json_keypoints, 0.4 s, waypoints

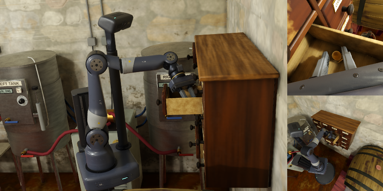R 300 404 1304, 71 12 -69, 17 -99 0, 31. Camera 1498 -195 1860, -89 28 -36, 33 94 -9
{"arm": {"points": [214.4, 389.6, 1386.5, 295.5, 429.7, 1303.5, 304.3, 379.2, 1303.6]}}

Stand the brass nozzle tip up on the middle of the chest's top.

{"arm": {"points": [215.9, 389.2, 1378.0, 298.1, 430.0, 1296.5, 306.9, 379.5, 1296.2]}}
